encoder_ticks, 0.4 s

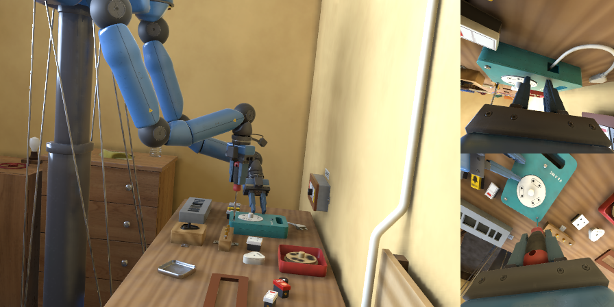R joints -36 18 91 0 -110 168, 450 52 186, -1 -1 -100, 74 -67 0, 33. L joints 16 13 63 46 -80 -100, 528 177 60, 20 -68 -70, 96 28 0, 29. Torso joints 830. Base. Camera 576 -1520 489, -10 99 -14, 99 11 9
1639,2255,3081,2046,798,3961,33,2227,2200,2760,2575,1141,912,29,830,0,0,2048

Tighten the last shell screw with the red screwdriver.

1637,2254,3088,2043,796,3614,0,2226,2200,2757,2574,1144,911,29,830,0,0,2048
